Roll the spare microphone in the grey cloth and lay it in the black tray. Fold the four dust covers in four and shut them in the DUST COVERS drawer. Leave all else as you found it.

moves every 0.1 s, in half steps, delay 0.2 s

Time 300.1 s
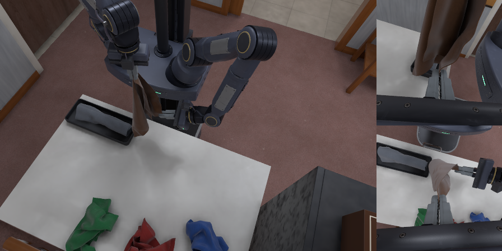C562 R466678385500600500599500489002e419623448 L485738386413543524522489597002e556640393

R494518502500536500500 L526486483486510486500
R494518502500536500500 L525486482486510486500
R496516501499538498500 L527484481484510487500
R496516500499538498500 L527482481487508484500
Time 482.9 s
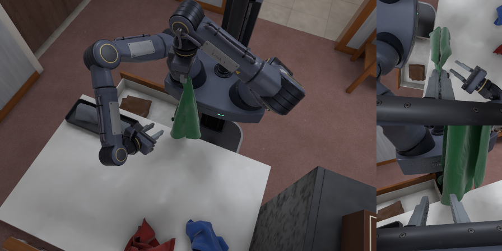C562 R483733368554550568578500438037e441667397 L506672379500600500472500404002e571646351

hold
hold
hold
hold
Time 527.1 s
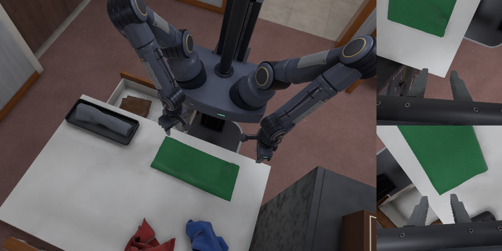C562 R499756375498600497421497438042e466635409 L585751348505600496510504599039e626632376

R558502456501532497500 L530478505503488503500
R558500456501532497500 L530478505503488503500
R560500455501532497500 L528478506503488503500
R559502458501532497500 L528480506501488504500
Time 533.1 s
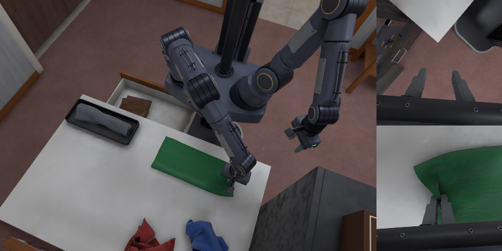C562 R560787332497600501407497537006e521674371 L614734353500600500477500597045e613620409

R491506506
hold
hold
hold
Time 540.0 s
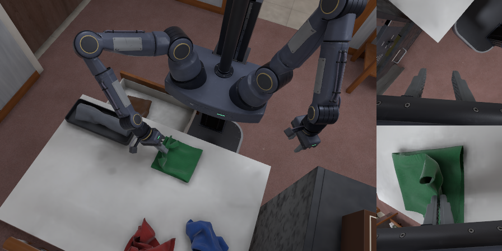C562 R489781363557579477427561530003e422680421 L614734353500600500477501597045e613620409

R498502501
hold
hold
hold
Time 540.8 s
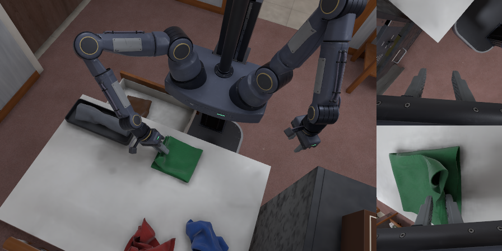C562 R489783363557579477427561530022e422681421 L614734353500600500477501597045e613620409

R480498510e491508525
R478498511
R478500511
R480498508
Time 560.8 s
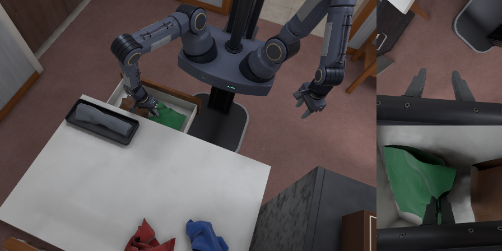C562 R473818431546587482419550532005e453691427 L628734391500600500477501597045e628620446

hold
hold
hold
hold
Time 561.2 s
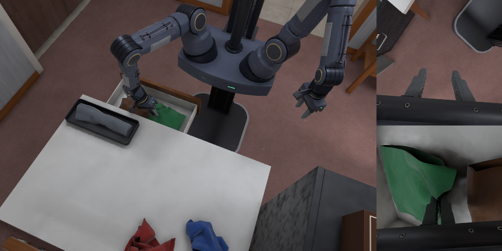C562 R473819431546587482419550532005e453691427 L628734391500600500477501597045e628620446

R498502501499500496500
R496504501499500496514
R497504503
hold
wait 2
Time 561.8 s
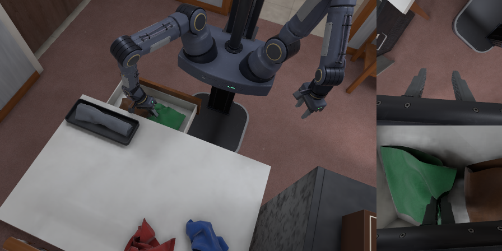C562 R473819432548586482420551532007e453693427 L628734391500600500477501597045e628620446

hold
hold
R496498501
R493498505
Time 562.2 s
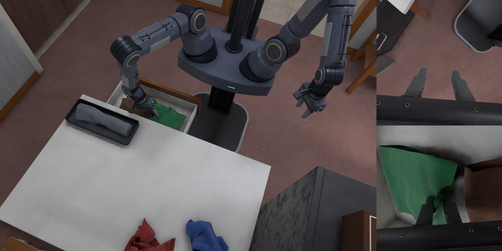C562 R473819432548586482420551532019e453693427 L628734391500600500477501597045e628620446

R488498507
R484498508
R480496510
R480496510
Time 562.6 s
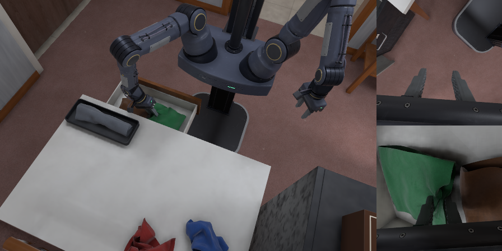C562 R470819433548586482420551532019e452693428 L628734391500600500477501597045e628620446

R477494511
R475490514
R475484514
R478480511498500501503
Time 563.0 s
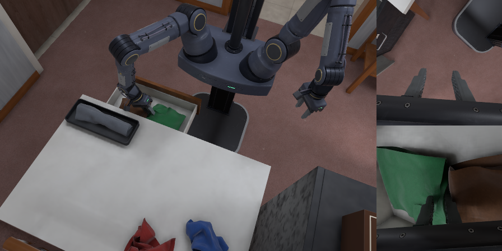C562 R466818435548586481420551532019e451692429 L628734391500600500477501597045e628620446

R484476508502500506500
R487470505504500511506
R493462503507500517500
R493456503507500517506
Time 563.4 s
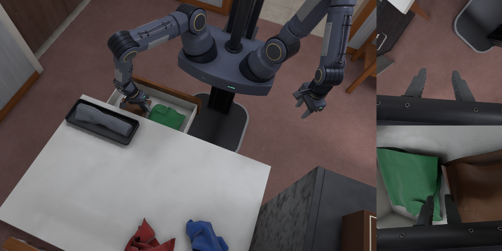C562 R462813436544588483418548533022e452687430 L628734391500600500477501597045e628620446

R493450503507500517500
R494450502506500515500
R496466501504500511500
R500484500
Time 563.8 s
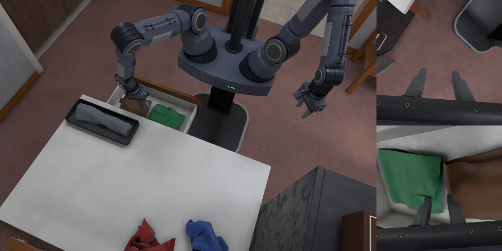C562 R460804437534593486414536535028e457675428 L628734391500600500477501597045e628620446

hold
hold
R521500498503500507493
R543502494507500517486
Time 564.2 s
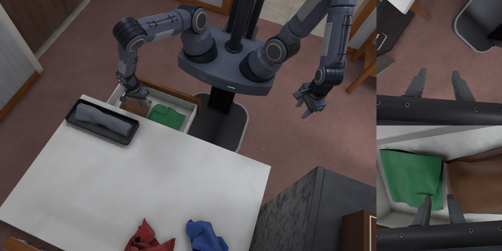C562 R460802436532594487413534535028e459672428 L628734391500600500477501597045e628620446

R555502493507500523500
R552502495510500524483
R551500497511500522500
R551500497511498522493
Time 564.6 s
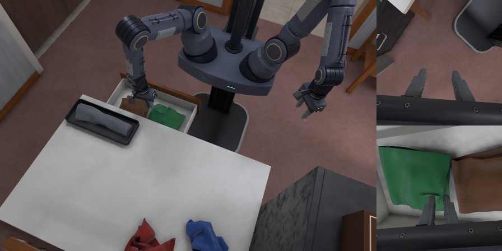C562 R469803435518598492409520537007e463668426 L628734391500600500477501597045e628620446

R547502499509498522500
R538504498509500522500
R535506497507502523500
R535508497506500521500
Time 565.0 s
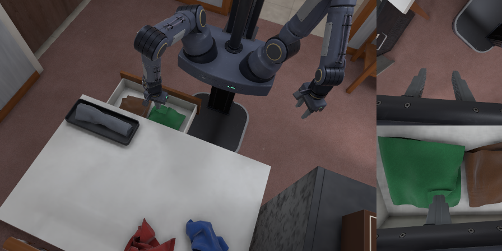C562 R478803434503600500407503536000e485670412 L629734390500600500477501597045e628620446

R533512498508500520500
R532516498508500520500
R530520499508500520500
R527524498508500520500
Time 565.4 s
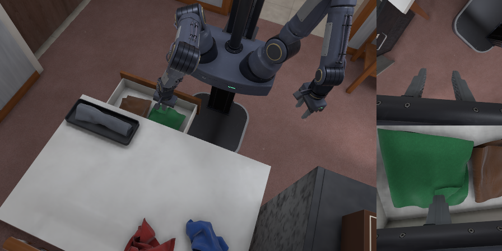C562 R485806434488599505408487536000e513677404 L629734390500600500477501597045e628620446

R525528499508500520500
R522526500507500519500
R513516501504500511500
hold
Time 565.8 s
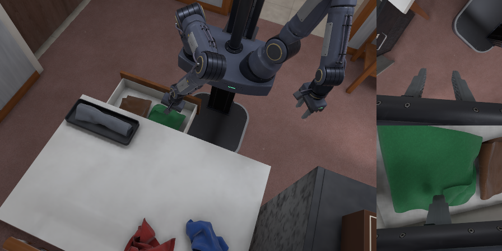C562 R491811433474596511411472535000e534686405 L629734390500600500477500597045e628620446

R501500502498500501500
R499500503
hold
R498502501
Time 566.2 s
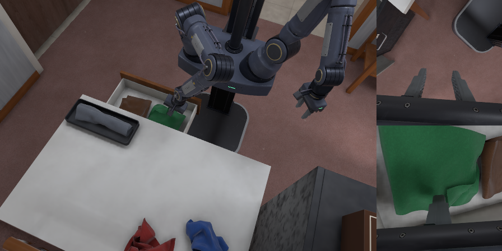C562 R492812433471595511411469535000e538687405 L629734390500600500477500597045e628620446

R500512500
R499524503
R500530504
R498528505
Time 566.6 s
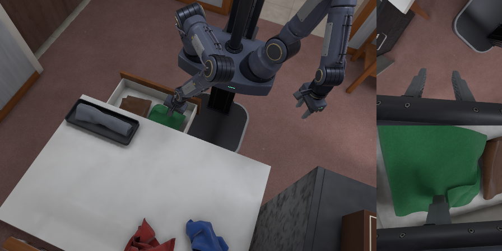C562 R491814433472595511411470535000e538690405 L629734390500600500477500597045e628620446

R495518504
R494512507
R491506506500500500500
R487504510
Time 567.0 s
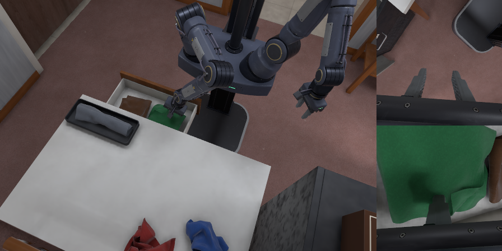C562 R491819434472595511411469535000e538695404 L629734390500600500477500597045e628620446

R479502513
R474502517
R472500517
R471500520
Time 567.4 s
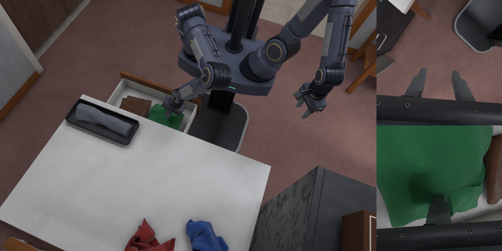C562 R487820436472595511411469535000e535697403 L629734390500600500477500597045e628620446

R474498521499500496500
R476498520497500493500
R476498520496500491500e451506491
R476498520496500491500e452508493
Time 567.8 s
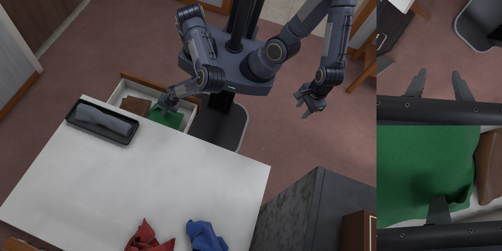C562 R482819440474596510411472535000e528699402 L629734390500600500477500597045e628620446

R476496522496500491500
R478496521496500491500
R478496520496500491500
R479496517496500491500
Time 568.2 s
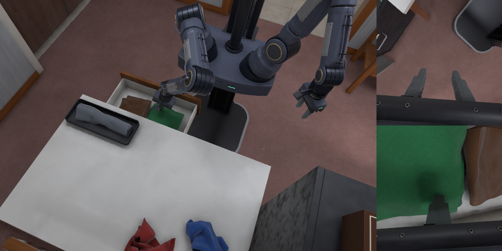C562 R477819444480598508409479536000e518700401 L629734390500600500477500597045e628620446

R477496518496500491500
R479494519496500491500
R481492516494500491500
R482490514494500491500e451494506
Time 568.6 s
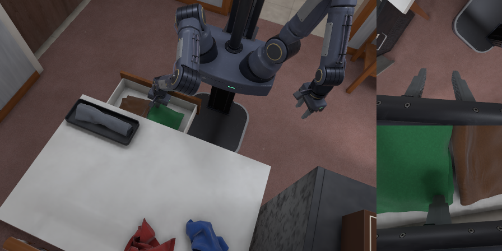C562 R473818447487599506408486536000e506700401 L628734390500600500477500597045e628620446

R481484512496500489500e446486510
R480476510495500487500e433468516
R483466505494502485500e427450522
R482456503494502485500
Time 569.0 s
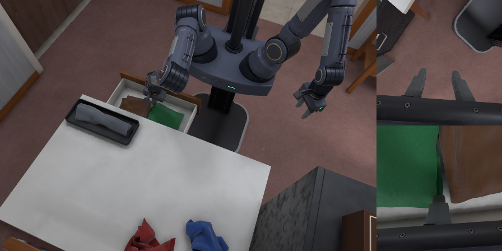C562 R469815449495600502407494536000e494697403 L629734390500600500477500597045e628620446

R483446500494500485500
R485448500494500485500
R489464500
R496484501499500496500
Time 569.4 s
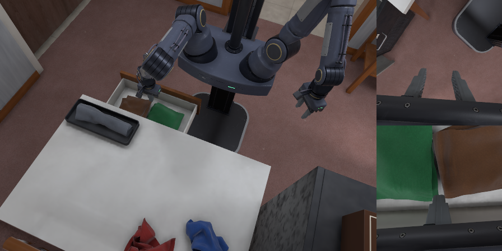C562 R465805449505600498407506537000e481683410 L628734391500600500477500597045e628620446

R501498502
hold
hold
hold
R502500499
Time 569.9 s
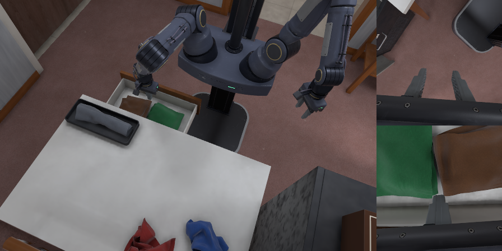C562 R465803449507600497407507537000e479680411 L628734391500600500477501597045e628620446

hold
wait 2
R503500497494486502510e510512494
R506500493488472503509
R508500493484464504500
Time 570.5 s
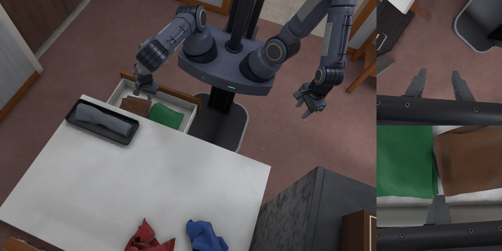C562 R465803449507600497407507536000e480681411 L628734391500600500477501597045e628620446

R507498491484464504511e512524491
R509498490484464504500e512524491
R509498490484464502505e511524489
R510500492484464502500e505524491
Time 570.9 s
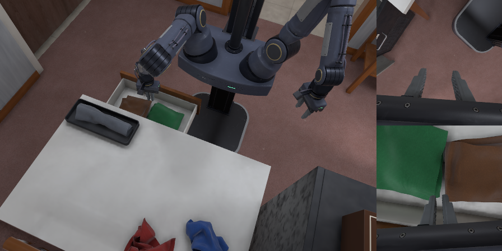C562 R466803447506599488401507512008e482685408 L628734391500600499477501597045e628620446

R509500490484464504505
R509500490484464504500
R509498490484464504504
R509500490484464502500
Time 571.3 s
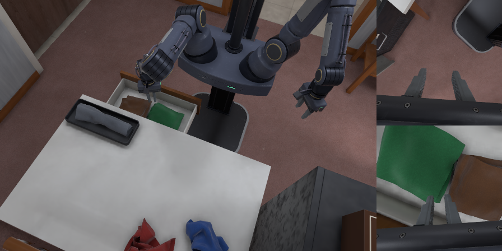C562 R468803444508598479401505485018e483690407 L628734391500600500477501597045e628620446

R512500491486466501503e499522498
R513500490486468497500e497522499
R515500490486468492503
R513502490487470488500
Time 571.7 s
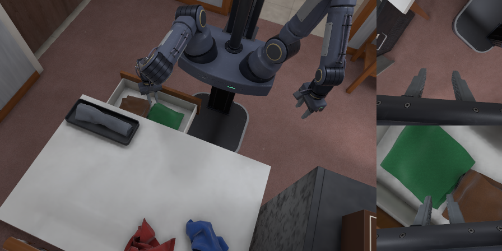C562 R470804442513595472408501461025e483694407 L628734391500600500477501597045e628620446

R514506492486470486503
R514508492489472487500
R516510492489472487503
R516510492487470488500e491528504
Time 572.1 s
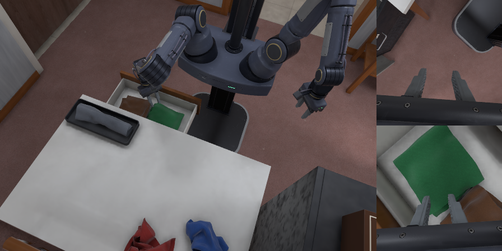C562 R473804440527591467419503442031e479697408 L628734391500600500477500597045e628620446

R516510492487470488503
R514514492489470487500
R516514492489472487504
R516516492487472488500
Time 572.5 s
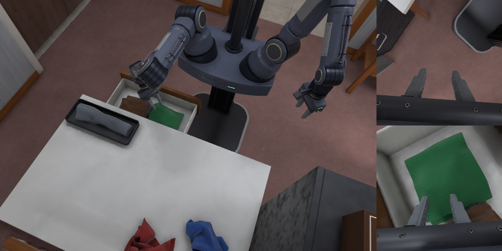C562 R476807438542585467433504425037e477702409 L628734391500600500477501597045e628620446

R516516492487470488503
R514518492487470488500
R515516494489472489500
R509510496493482492500
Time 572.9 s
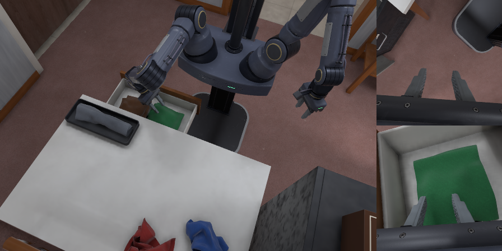C562 R480810436555578470451502413044e476708410 L628734391500600500477501597045e628620446

hold
R501500502
hold
R504500500499500503500
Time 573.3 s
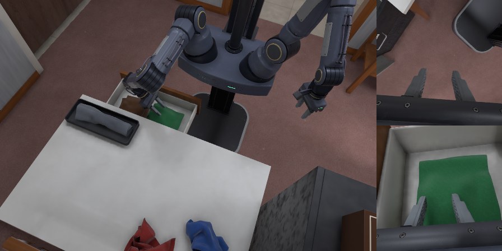C562 R481812435562574474460500408044e475710410 L628734391500600500477501597045e628620446

R516506496501500508500e528496485
R529512491506502515500e551494476
R532514489509502518500
R529514491507500519500
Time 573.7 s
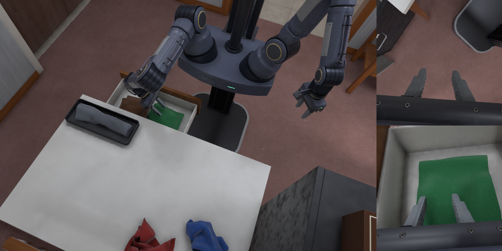C562 R483813434559576474460500408044e480709408 L628734391500600499477501597045e628620446

R522514496507500519500
R513514499507502519500
R506512500
R504512499
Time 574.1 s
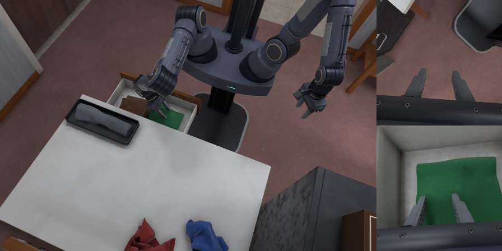C562 R488816433548585478459500409044e490707404 L628734390500600500477501597045e628620446

R502512499
R502512499
R503512501
R501510502
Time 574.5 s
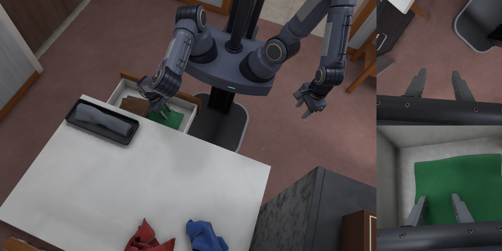C562 R489819432545587479459499409044e491708404 L628734390500600500477500597045e628620446

R501506502
hold
hold
hold
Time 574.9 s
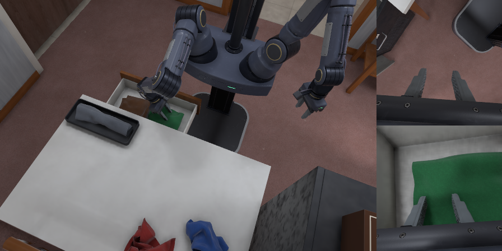C562 R489820432546586479459500409044e491709404 L629734391500600500477500597045e628620446

R502502495
R506502487
R508502482
R508502482
R508502482501500502497
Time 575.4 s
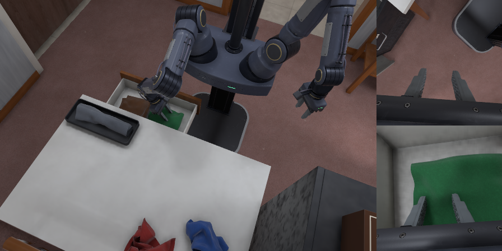C562 R490820430546587479459500409045e492708404 L628734391500600500477500597045e628620446

R505502481498500501509
R505502481498500501500
R506502483e516498496
R508502482
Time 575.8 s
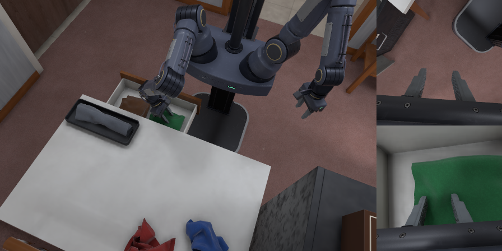C562 R491820427545587480459500409042e494707403 L629734391500600500477501597045e628620446

R508502482
R507502480
R508502482
R506502487
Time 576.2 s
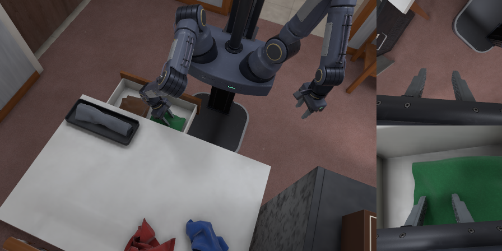C562 R493820423545587480459500409044e497706402 L629734391500600500477501597045e628620446

hold
hold
hold
R498492501497500499500
R495480504496500495500
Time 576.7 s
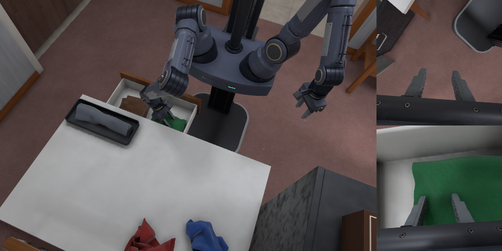C562 R493820422545587480459500409044e498705402 L629734391500600500477500597045e628620446

R491476506495500493500
R488476509497500493500
R484480513496500491500
R478482515494500491500
